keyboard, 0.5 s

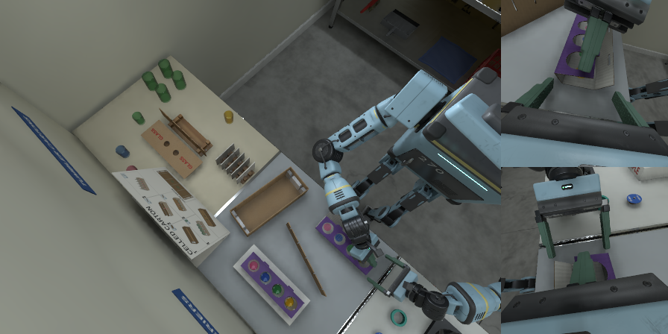R 476 1173 -2, 49 64 -59, -70 -12 -71, 0. L 510 1200 -23, -57 60 56, 70 1 71, 110. Base. Camera 2054, 0 95 32, 100 0 0

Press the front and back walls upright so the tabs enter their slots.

R> f4 L> a21 f12 w13
